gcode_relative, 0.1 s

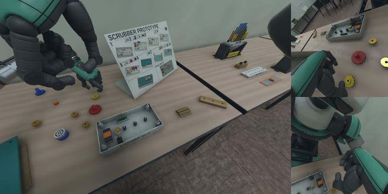R 378 106 274, -1 0 -100, -91 41 1, 10, tips 18 29 106, 17 65 108, 6 43 74, -10 40 66, -22 39 60. L 591 247 52, -1 -1 -100, 35 94 -1, 29, tips 16 -16 107, 16 -77 107, 6 -43 74, -10 -41 66, -21 -39 60. Base. Head 0 26. Camera 244 0 370, 69 0 -72, 0 -100 0

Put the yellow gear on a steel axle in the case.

T2 G91 G1 X1.7 Y1.3 Z-9.4 A0.0 B0.0 C0.0 S29.0
